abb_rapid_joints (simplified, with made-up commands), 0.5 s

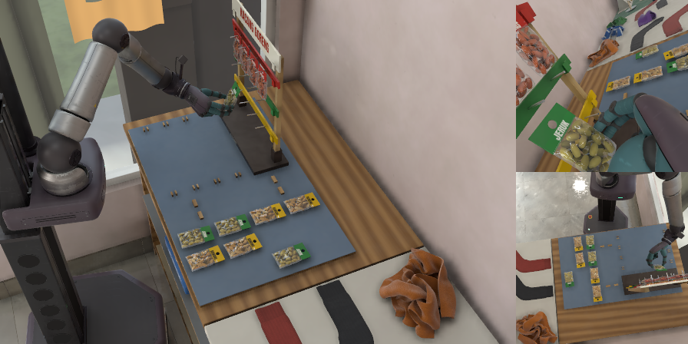R joints -54 56 1 87 98 -71 38, 564 322 189, 91 14 -40, 14 -99 -4, 48, tips 15 13 124, 24 76 126, 7 75 125, -10 42 57, -22 41 52. Torso joints 733. Base. Camera 360 -1272 1501, 14 69 -72, 98 -18 1
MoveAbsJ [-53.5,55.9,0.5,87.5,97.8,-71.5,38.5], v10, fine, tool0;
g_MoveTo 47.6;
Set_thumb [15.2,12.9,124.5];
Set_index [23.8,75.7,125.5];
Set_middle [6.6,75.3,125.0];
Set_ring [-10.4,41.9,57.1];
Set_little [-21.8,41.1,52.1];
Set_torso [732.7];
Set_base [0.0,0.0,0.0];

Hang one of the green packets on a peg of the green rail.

MoveAbsJ [-61.6,67.2,-1.9,69.1,94.8,-80.0,39.0], v200, fine, tool0;
g_MoveTo 32.6;
Set_thumb [15.8,19.7,124.1];
Set_index [23.5,73.2,124.7];
Set_middle [6.5,71.6,124.1];
Set_ring [-10.6,42.1,56.9];
Set_little [-21.2,40.3,52.9];
Set_base [-0.1,-0.1,0.0];
